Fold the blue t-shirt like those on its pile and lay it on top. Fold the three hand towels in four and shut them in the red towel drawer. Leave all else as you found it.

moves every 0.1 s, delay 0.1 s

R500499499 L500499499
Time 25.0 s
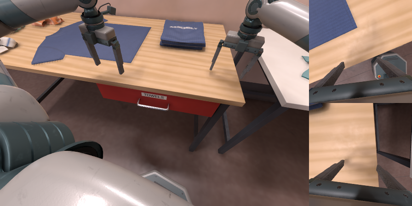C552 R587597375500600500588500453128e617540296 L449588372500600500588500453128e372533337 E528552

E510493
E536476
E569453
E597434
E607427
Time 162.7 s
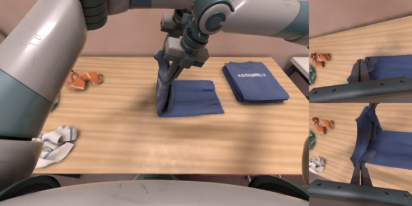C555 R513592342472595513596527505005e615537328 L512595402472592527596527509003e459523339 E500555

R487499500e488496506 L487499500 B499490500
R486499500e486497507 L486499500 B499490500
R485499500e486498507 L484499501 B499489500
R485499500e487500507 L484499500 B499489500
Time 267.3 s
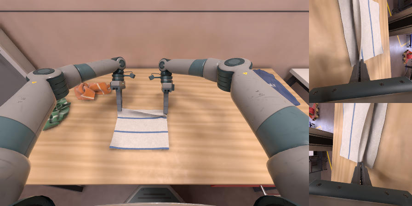C550 R517650357500577436501564577003e571568341 L449650362500577436499436423003e407574334 E500550

R501505502502500500515 L500504502501500501515
R501502502
R500499501 L501500501500500500500
L501498500
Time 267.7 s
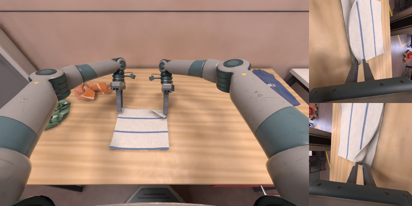C550 R517652358500577437501563577018e570569341 L449652363499577436500436423018e408575334 E500550

R500497500 L501497501
R500498501
R501498502 L501498502
R501499505501500500500 L500498504502500500500
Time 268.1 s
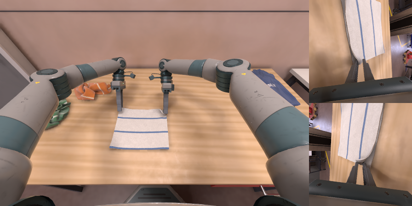C550 R517651359500578437501563578018e570569341 L449651363499577436500436423018e409574335 E500550

R501499510503500500500 L500499508503500500500
R500500516505500500500 L500499512505500500500
R500499521507500500500 L500499516507500500500
R500500522508500500500 L501498517508500500500
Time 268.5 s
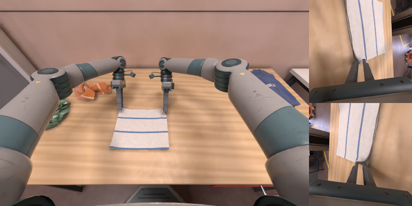C550 R517651363500579439501561579018e569569341 L449651366499579439500439421018e409574335 E500550

R501499522509500500500 L500498517509500500500
R501499519509500500500 L501498515509500500500e501491502
R501497516510500500503 L500497513510500500503
R502491512511500500500e511483501 L498491511511500500500
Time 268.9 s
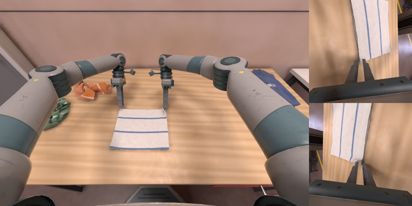C550 R517651370500585447501553585020e567567341 L449651372500585447500447415018e409572335 E500550

R504483510512500500500e518475501 L495483509512500500503
R506474508513500500500 L491474507513500500500
R506468506513500500504 L489469506513499500503
R507468503513502500500 L487468504513497500500
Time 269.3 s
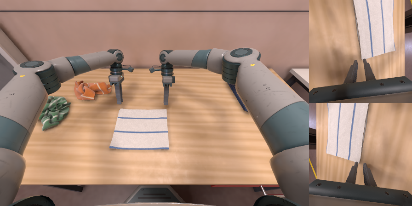C550 R518646373500591459501541591025e572560342 L447646375499591458500458409025e403566334 E500550

R508470501512505499500 L486471502512494501500
R510474498510510499500 L486474500510489502500
R511476496509514498505 L485477498509485503504
R513478492508517498500e529476492 L484478497508481503500
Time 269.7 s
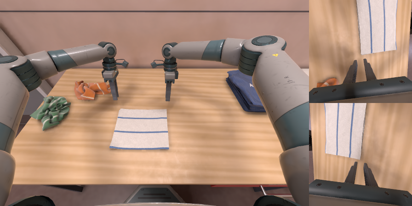C550 R520637374499596471507529595030e583550341 L442637376500596471507471405029e391560330 E500550

R514479489508518497500 L484479495508480503503e473486485
R516479486507518497500 L482479494508480503500e473485484
R517479484507518497504 L481480493508480503500
R520481481507518497500 L480481491507480503500
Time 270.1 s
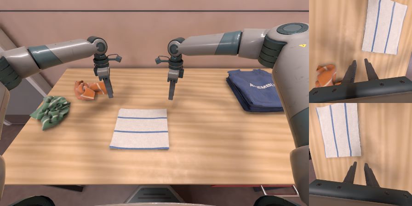C550 R525630371497598480527519594034e593540338 L437630375502598480529480406032e382554325 E500550

R521482479507518498503 L480482490507479503504
R523483476507518498500e531476484 L479482488507479503500
R524484473507518497500e531477483 L478484486508480503500
R525486471507517497500e530478482 L477485485508481503500
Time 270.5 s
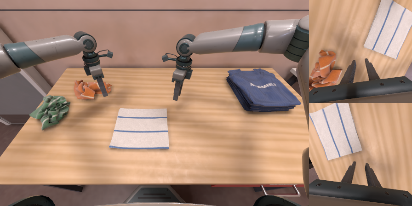C550 R531624365497599489546511588037e603533333 L430624372502599489550489414036e372550318 E500550

R524488469507516497503 L477488484507482503504
R522490473506514498500 L480490486506484503500
R518493477504512498500 L484492488504487502500
R512495485 L490495492503492501500
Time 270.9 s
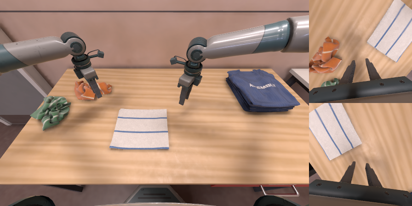C550 R539621356499600498561502579040e613527327 L423622368500600498566498425040e364548310 E500550

hold
R503499497500501500500
hold
hold
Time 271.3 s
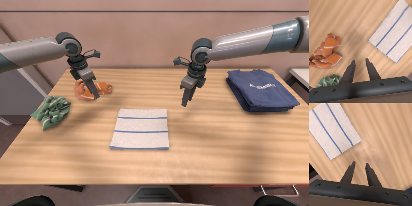C550 R541621354500600499565501576040e616526325 L421621367500600500570500429040e361547307 E500550

hold
R493499495500501500500 L502498498500498500500
R486499490501503499500 L504499498499497500500
R476499485501505499500 L507499498499495500500
R469500481501507499500 L509500499499494500500
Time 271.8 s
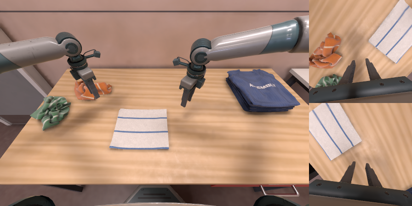C550 R539621353500600499565501576040e615526325 L421621367500600499571499430040e361547307 E500550

R461500478500508499500e465495517 L512501498500493499500
R456501475500510499500e459494519 L513502498500491499500
R452501473501510499500e455493519 L514503498500491498500
R452502473501511499500e453495518 L514504498499490498500
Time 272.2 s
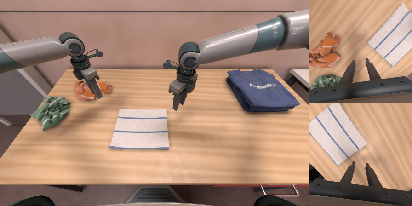C550 R528621347501600500572499570040e605524330 L425621367501600499576499435040e362547309 E500550

R452503474501511500500 L515506498499490498500
R453504474500511500500 L515507498499490499500
R454505475500511500500 L515507498500490499500
R455505476501511499500 L514508498500490499500
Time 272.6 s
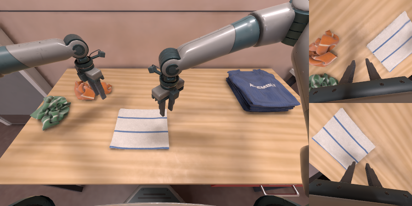C550 R513622339502600501580498560040e590522336 L429623366503600498583496444040e364549311 E500550

R456505478501511499500 L514509497500490499500
R457506478501511499500e449502508 L514510497499490498500
R458507479501511500500e451504506 L514511497499490498500
R459508480501511500500e450504504 L514511498499490498500
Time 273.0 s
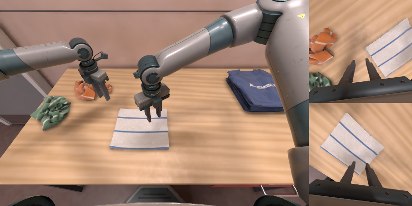C550 R498624331504600501586496550040e573523339 L433626366504600498589495454040e366550312 E500550

R460508482501511500500 L513511498500490499500
R461508483500511500500 L513512498500490499500
R461509484500512500500 L513513497500490499500
R462509485501512499503 L513514498499490499500
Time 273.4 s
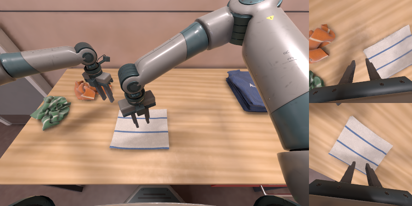C550 R485627326505600502592495539040e557524340 L437630366506600498593493464040e368553314 E500550

R463510486501511499500 L513514498499490498500
R463511487501511499500 L512514498499490498500
R464511487501511500500 L511515497500490498500
R465512488501511500500e459512493 L512515498500490499500
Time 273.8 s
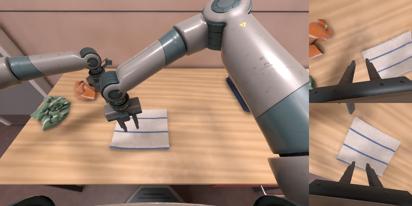C550 R473630321507600501596493527043e543527339 L441635365508600497596491475040e369556315 E500550

R466515490501511499500 L512515498500490499500
R467520491501510498500 L512516498500491499500
R469527492501510498500 L511519498500491499500
R471532493501509498500e466537493 L510521498500491499500
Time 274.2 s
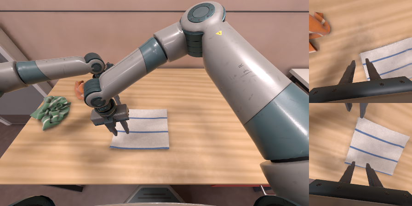C550 R461635318509600501599491514043e530531337 L445640365510600498598490486040e371559316 E500550

R474535494501509498500e474546495 L509522497500491499500
R477533495500508498500e480552496 L508521498500492499500
R482528496500507499500e486550496 L507517498500494499500
R486522496501505499500e491544496 L506514498500495499500
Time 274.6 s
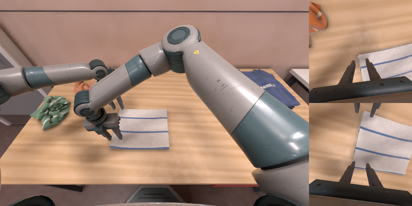C550 R452646317512599500599488504043e520544335 L448648364511599499599489495040e373563317 E500550

R492514498501503500500 L504508499
hold
hold
hold
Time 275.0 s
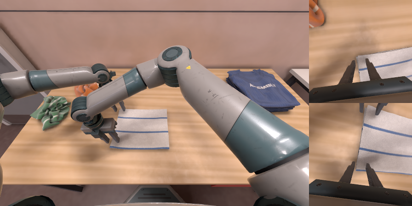C550 R449652316513599500599487500043e518555334 L449651364512599499599488500040e373566317 E500550

hold
R502501499 L501501499
R503504499 L502505499
R503508498 L502508500
R503510498 L503511500501500500500
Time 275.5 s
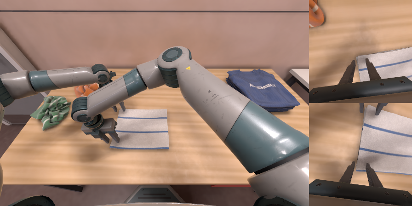C550 R449652316512599500599488500043e518556334 L449652364512599499599488500040e373566317 E500550

R503510498 L503511501
R503510498 L503511501
R503509498 L502510501
R503507498 L501508500
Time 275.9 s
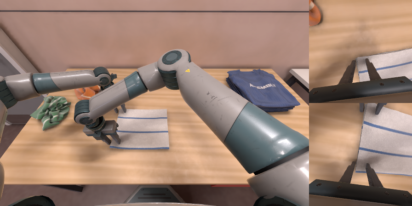C550 R449656315512599500599488500043e518558334 L450656365512599500599488500040e374568317 E500550

R502505499 L501506499
hold
L501503499
R502502499
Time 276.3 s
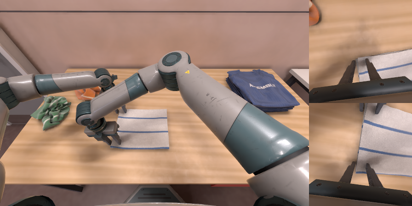C550 R449657316512599501599488500043e518559334 L450657365512599500599488500040e374569318 E500550

L500502499
hold
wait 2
R502501499500500499495 L501502499500500500494
R504501499 L503502499500500499500
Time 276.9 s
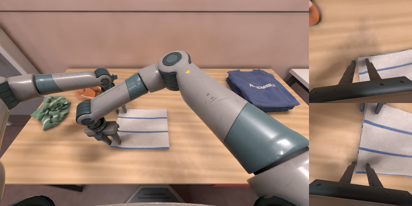C550 R449657316512599500599488500043e518559334 L450657365512599500599488500040e374569318 E500550

R504501499500500498493 L504501499500500498493
R506501499500500497500 L504501499500500498500
R505501499500500497495 L504501499500500498496
R506501499500500497500 L505502499500500498500
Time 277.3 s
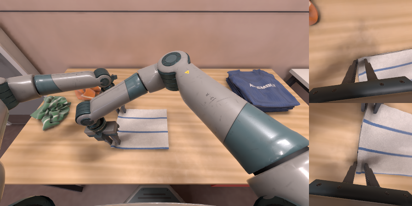C550 R451657316514599500599486500026e518559334 L451657365514599500599486500025e374569317 E500550

R506501499500500498495 L505502499500500497494
R507501498500500497500 L506501499
R506501498500500497494 L505501499500500497496
R506501498 L505501499
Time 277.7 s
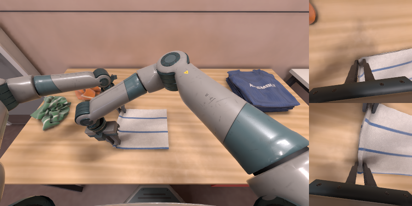C550 R452657316518598500598483500016e517559334 L452657365517598500598483500015e374570317 E500550

R505501499500500498494 L504502499500500497495
R506501499500500498500 L505501499
R506501499500500497493 L504502499500500497496
R505501499500500497500 L504502498
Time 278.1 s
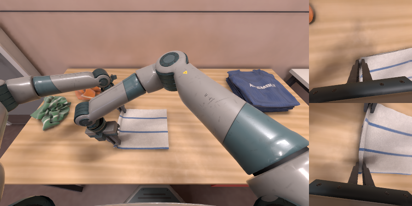C550 R453657316520598501598480500012e516559333 L453657365520598500598480499008e373571316 E500550

R504502499500500497494 L503502498500500497500
R503502498500500497494
R503502498500500498494 L502501499500500498500
R502501498
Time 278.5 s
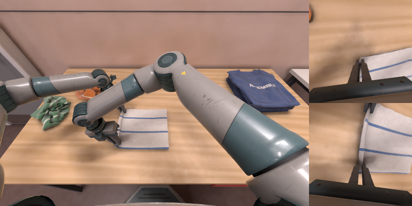C550 R454657316523597501597477500011e515559333 L454657365523597500597477499008e373571315 E500550

L502502499
R502502499
hold
L501502499
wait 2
R504499498499500501500 L503499499500500501500
R506495498499500502500e512507505 L505495499501500502500
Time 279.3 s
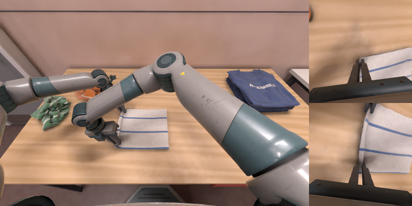C550 R454657316524597501597476500011e514559332 L454657365524597500597476499008e372572315 E500550

R509490498499500504500e522509509 L508491499501500504500
R511486499499501506500e527508511 L511486499501500506500
R513482499500501508500e532499513 L513481499501500508500
R515479499500501509500e533493513 L515478499501500509500
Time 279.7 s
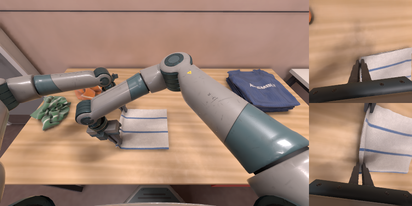C550 R456654315520598500598480499010e520560334 L456654365519598501598481499007e374570317 E500550

R516478499500500509500e535488513 L516477499502500509500
R517478499499500510500 L517478499502500509500
R518479499499500510500 L518478499501500510500
R519478498499500510500 L519478499501500510500
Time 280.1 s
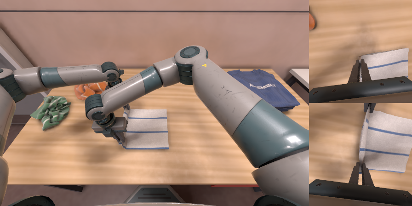C550 R461648315509600500600491499010e531557339 L461648365510599502600490499007e380565322 E500550

R520478499500500510500 L521477499501499511500
R520477498500500510500 L521477499501499511500
R521477498500500510500 L521477499501499511500
R522478499500500510500 L521478499501500511500
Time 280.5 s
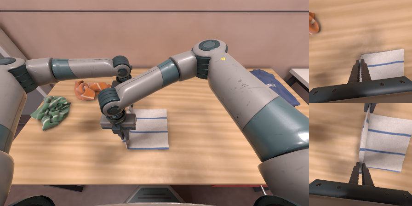C550 R467641315498600500600502499010e544553342 L467641365498600503600502500007e389561329 E500550

R522479499499500511500 L522479499501500511500
R523481499499500510500 L523480499501500511500
R523483499500500511500 L523482499501500510500
R523485498500500510500 L523485499501500510500e543487515
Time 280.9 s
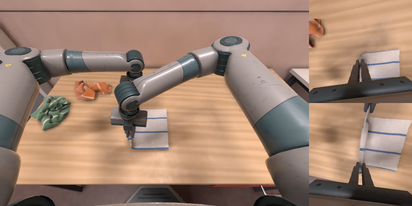C550 R473634315486599499599514499010e559551343 L473634365487599504599513500007e401556335 E500550

R523489498500500511500 L523489499501499511500e545487514
R523493498500500510500 L523493499501499511500
R523499498500500511500 L523498498501499512500
R523503499500500512500e554517488 L523502499501499512500
